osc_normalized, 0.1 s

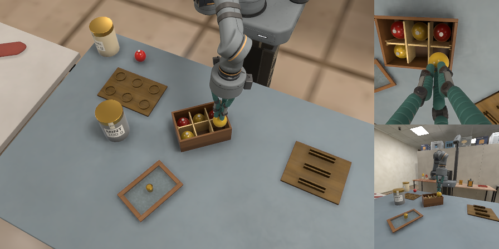R 555 105 133, 11 -6 -99, -99 6 -11, 9. Base. Camera 1156 337 1142, -44 -27 -86, -44 90 -5

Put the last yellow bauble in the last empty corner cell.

[-0.003, -0.002, -0.082, 0.000, 0.000, 0.000, 0.90, 0.000, 0.000, 0.000]
